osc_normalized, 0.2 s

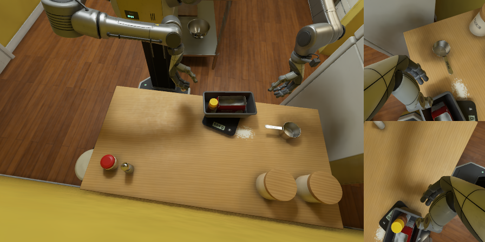R 449 287 172, 29 77 -57, 7 -61 -79, 40, tips 14 23 134, 25 78 135, 6 79 135, -12 80 131. L 441 657 175, 33 -55 -77, 10 -79 61, 40, tips 14 -23 134, 25 -79 135, 7 -79 135, -12 -80 131. Camera 917 312 798, -41 -5 -91, -14 99 0

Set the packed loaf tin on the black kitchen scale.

[-0.001, -0.012, 0.020, 0.000, 0.000, 0.000, 0.23, 0.000, 0.000, 0.000, 0.000, 0.000, 0.000, 0.000, 0.000, 0.000, 0.000, 0.000, 0.000, -0.003, 0.014, 0.025, 0.000, 0.000, 0.000, 0.23, 0.000, 0.000, 0.000, 0.000, 0.000, 0.000, 0.000, 0.000, 0.000, 0.000, 0.000, 0.000]
